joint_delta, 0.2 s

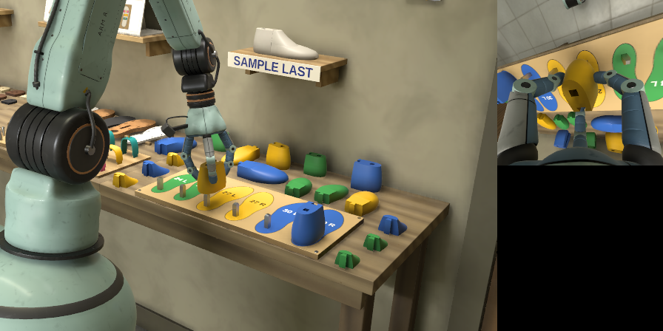R joints -6 7 128 -21 38 -20, 336 -16 85, -1 -20 -98, 74 66 -14, 46, tips 0 -32 146, 28 15 146, -26 15 145. Torso joints 205. Base. Camera -596 -747 552, 77 53 -35, 57 -82 3

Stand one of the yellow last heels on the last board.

R502505496506503498485t500513496i484489493m515492494 B500500500
